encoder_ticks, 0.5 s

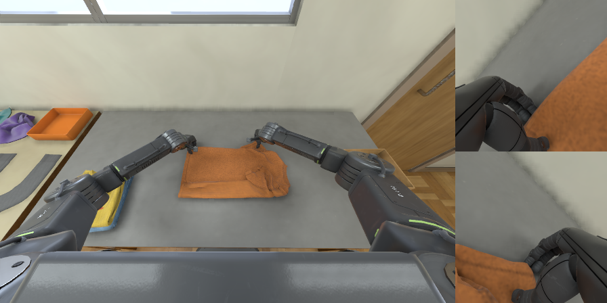R joints 56 31 -80 76 32 -53 60, 614 -151 793, -1 0 -100, 100 0 -1, 31, tips 13 17 104, 18 61 105, 3 62 105, -11 59 102, -24 61 92. L joints 42 38 -62 87 30 -54 43, 575 176 793, -1 0 -100, -99 15 1, 29, tips 12 -19 104, 18 -60 105, 3 -61 105, -11 -58 102, -23 -60 92. Torso joints 745. Base. Head 0 54. Camera 124 1 1405, 58 0 -81, 0 -100 0
2690,2403,1138,2910,2415,1448,2728,31,13,17,104,18,61,105,3,62,105,-11,59,102,-24,61,92,2523,2478,1344,3040,2387,1435,2537,29,12,-19,104,18,-60,105,3,-61,105,-11,-58,102,-23,-60,92,745,0,0,2048,2048,2668

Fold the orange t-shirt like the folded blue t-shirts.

2677,2415,1139,2936,2382,1448,2754,20,13,23,104,18,55,105,3,55,105,-11,54,102,-23,55,92,2509,2488,1347,3060,2365,1440,2553,17,13,-24,104,18,-54,105,3,-54,105,-11,-54,102,-23,-55,92,745,0,0,2048,2049,2668
